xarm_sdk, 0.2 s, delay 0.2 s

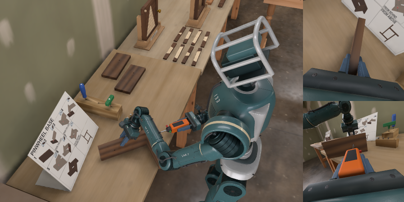R 328 -126 853, 72 69 0, 69 -72 2, 42. L 563 103 890, 41 39 -82, 70 -71 1, 22. Base. Camera 22 1015 2240, 26 -65 -71, -93 -36 -2
right.set_servo_cartesian([328.2, -125.7, 853.5, 94.0, -89.1, 130.0])
right.set_gripper_position(322)
left.set_servo_cartesian([562.8, 102.9, 890.0, 179.2, -34.7, 45.0])
left.set_gripper_position(167)
base.move(0.0, 0.0, 0.0)

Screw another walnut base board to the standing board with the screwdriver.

right.set_servo_cartesian([338.7, -116.2, 854.5, 175.2, -89.6, 48.4])
right.set_gripper_position(245)
left.set_servo_cartesian([555.6, 94.4, 884.1, 178.5, -33.4, 44.8])
left.set_gripper_position(0)
base.move(0.0, -0.1, 0.0)
